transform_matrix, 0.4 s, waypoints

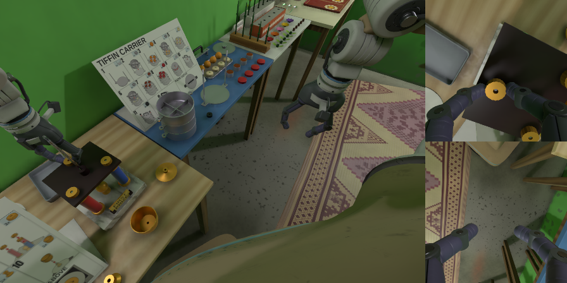R 270 -403 221, 6 7 -100, 79 61 9, 45, tips 0 -31 146, 0 31 147. L 499 177 179, 0 0 -100, -53 -85 0, 21, tips 0 19 146, 0 -19 147. Base. Camera 85 -37 625, 52 -28 -81, -48 -88 0
right matrix: -0.615 0.786 0.058 0.270 0.788 0.612 0.067 -0.403 0.017 0.087 -0.996 0.221; gripper: 0.045; thumb: 0.000 -0.031 0.146; index: 0.000 0.031 0.147
left matrix: 0.848 -0.530 -0.003 0.499 -0.530 -0.848 0.001 0.177 -0.003 0.000 -1.000 0.179; gripper: 0.021; thumb: 0.000 0.019 0.146; index: 0.000 -0.019 0.147
base: 0.000 0.000 0.000

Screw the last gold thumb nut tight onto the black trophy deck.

left matrix: 0.855 -0.518 -0.003 0.499 -0.518 -0.855 0.001 0.177 -0.003 0.001 -1.000 0.180; gripper: 0.026; thumb: 0.000 0.022 0.146; index: 0.000 -0.022 0.146
